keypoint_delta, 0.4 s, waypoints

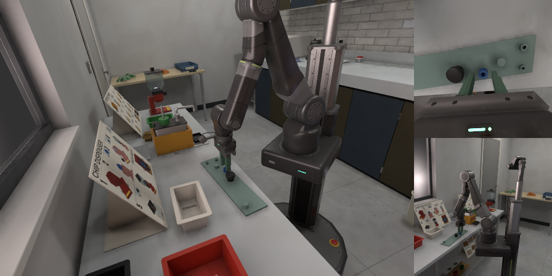R 30 525 763, 0 100 0, -35 0 94, 38. Base. Camera 564, -4 45 89, 100 9 0

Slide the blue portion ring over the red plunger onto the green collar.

R500516501 B500500500
